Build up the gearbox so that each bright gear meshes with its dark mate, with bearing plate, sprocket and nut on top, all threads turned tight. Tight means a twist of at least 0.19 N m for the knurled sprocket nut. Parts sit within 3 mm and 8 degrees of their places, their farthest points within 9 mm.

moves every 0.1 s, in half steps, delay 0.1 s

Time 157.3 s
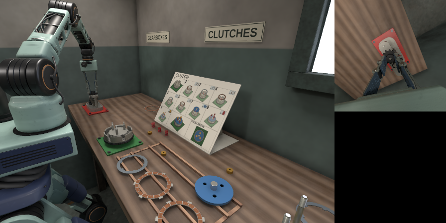C521 R381569535500600500403500476027e397472453

R501500502500608500500
R501500502500608500500
R501502502500608500500
R503502500500606500500
R503502500500606500500
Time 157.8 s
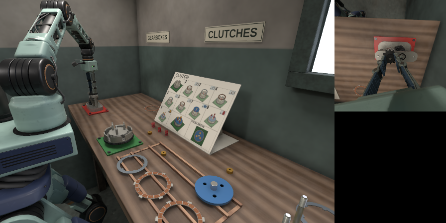C521 R381569535500600500428500570027e391472452

R503502500500608500500
R503502500499608498500
R503502500499608498500e469506498
R503502500499608498500
R503502500499606498500
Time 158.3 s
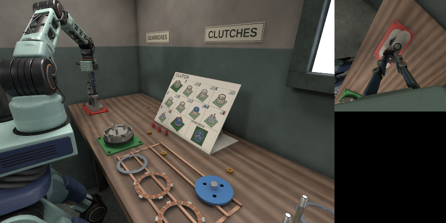C521 R381569535499600500521500598027e384472451

R503502500499608498500
R503502500499604498500
R503502500500586500500
R503502500500564500500
R503500500500536500500
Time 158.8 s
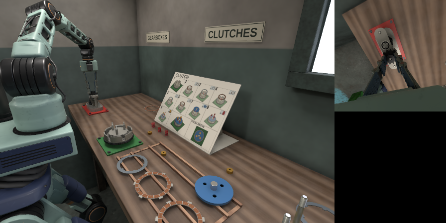C521 R381569535500600500592500540027e378474450

hold
hold
R503500500500498500510
hold
hold
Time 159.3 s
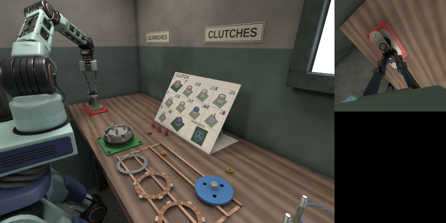C521 R381569535500600501597500525029e378474450

hold
R499502498499496498500
R499502498499476498500
R499502498500452500500
R500500500500426500500
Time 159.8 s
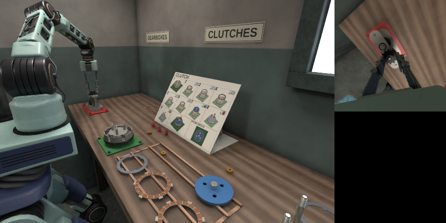C521 R381569535500600500593500537037e378474450

R500500500500408500500
R498500501500402500500
R500498500500400500500
R500498500500398500500
R503500500500402500500
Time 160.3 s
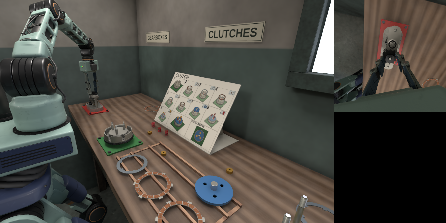C521 R381569535500600500540500592037e383473451

R500502500498420501500
R500502500498438501500
R500510500500466500500
R499516498
R500516500
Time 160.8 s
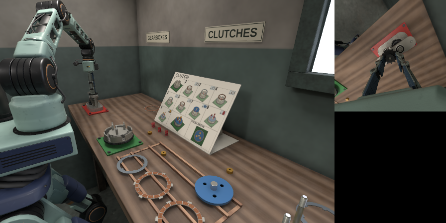C521 R382570535500600500476500597037e388472452

R500518500500500500490
R500518500500500500490
R500518500498500501490
R500516500498502501490
R500516500500502500490
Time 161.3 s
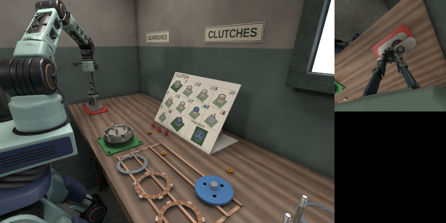C521 R382570535500600500474500597028e388472452

R500516500500502500490
R500516500500502500490
hold
R500516500500504500500
R500516500500518500500
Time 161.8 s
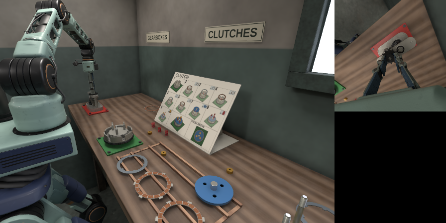C521 R382570535500600501475499597027e388472452

R500516500500536500500
R500516500500556500500
R500516500500572500500
R500516500498578501500
R501516502500578500500
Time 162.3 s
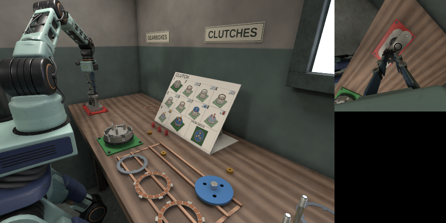C521 R382570535500600500512500599027e385473451

R501516502500580500500e474512501
R501516502500578500500
R501516502500566500500
R501516502500552500500
R501516502500532500500
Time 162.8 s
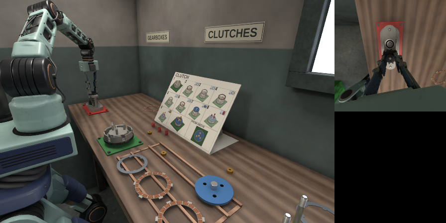C521 R381570535500600500570500571027e380474451

hold
hold
R501516502500522500500
R501516502500534500500
R501516504500528500500
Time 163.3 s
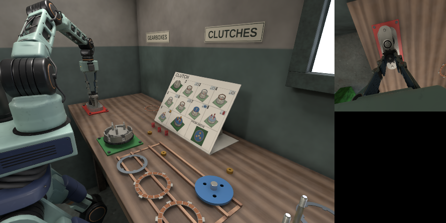C521 R381570535500600500582500557027e379474450

hold
hold
R502506503500508500500
R502498503
R501496502
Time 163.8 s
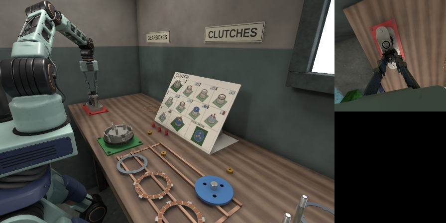C521 R381570535500600500585500552027e379475451

hold
hold
R502496503500506500512
hold
hold
hold
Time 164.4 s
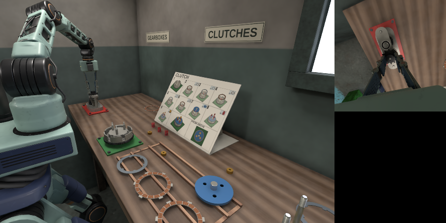C521 R382569535500600500586500550034e379474451

R499502498
hold
hold
hold
R500486500
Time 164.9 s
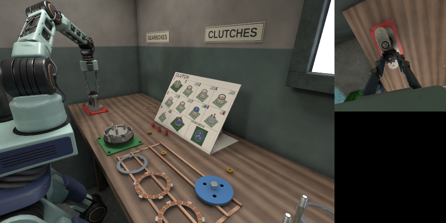C521 R382569535500600500587500549039e379474451

R500468500500500500531
R500440500
R500420500
R500422500
R500442500
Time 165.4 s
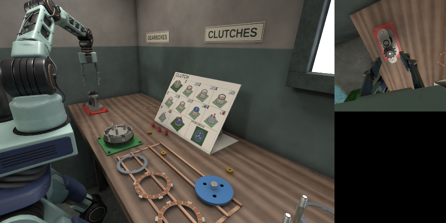C521 R382555535500600500587500549070e380471448

R500466500
R500482500
R500492500
hold
hold
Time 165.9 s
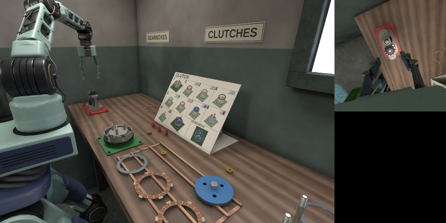C521 R382548535500600500587500549070e381469447

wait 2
R498514501500500500468
R498528501
R500552500
R500568500
R500568500
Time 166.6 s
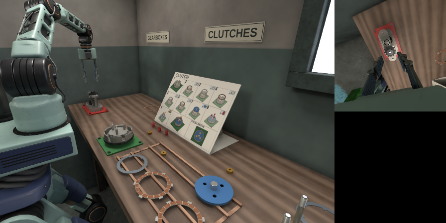C521 R382554535500600500587500549044e380470448

R500554500
R500540500
R500528500
R500518500
R500514500
